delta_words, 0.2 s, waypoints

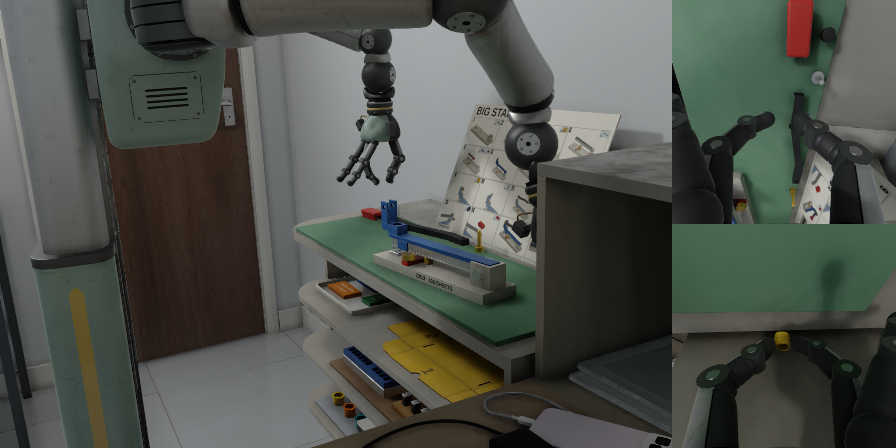R 339 372 931, 25 93 -28, 84 -7 54, 12, tips 0 -17 144, 23 96 135, 0 13 147, -23 95 136. L 90 297 1549, -1 100 0, 90 1 44, 18, tips 0 19 145, 23 -99 133, 0 -17 146, -23 -95 135. Base. Camera 1203, -2 25 97, 100 6 0

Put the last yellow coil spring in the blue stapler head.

R left 3 up 34 away 4 tipaway 0 close 12t500503499i500500501m500496499r500501499 L right 0t500500500i500496496m500499500r500495496 B500500500
